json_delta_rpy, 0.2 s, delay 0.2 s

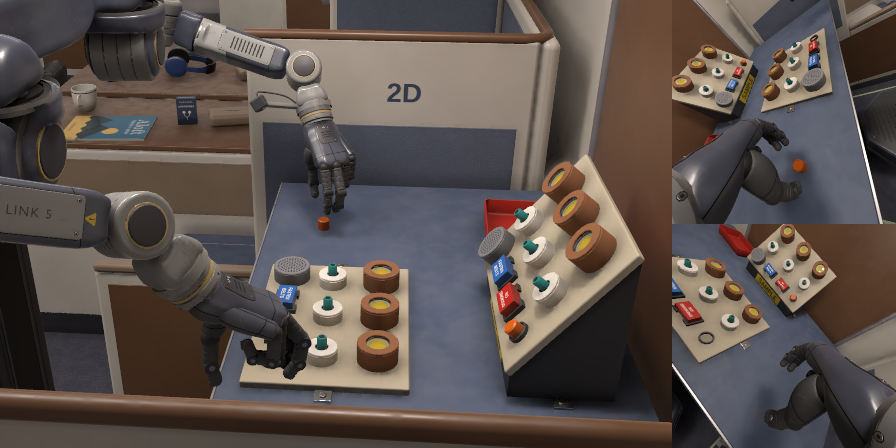R 341 -250 132, 0 0 -100, 94 34 0, 68, tips 15 5 124, 24 88 126, 6 88 126, -10 40 66, -22 39 59. L 369 357 61, 0 1 -100, -50 87 1, 55, tips 15 -11 124, 24 -82 126, 6 -82 125, -10 -40 66, -22 -39 60. Base. Camera 490 -989 699, -6 89 -46, 100 7 0

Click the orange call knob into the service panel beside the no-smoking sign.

{"right": {"position": {"x": -0.3, "y": 0.0, "z": 0.1}}}
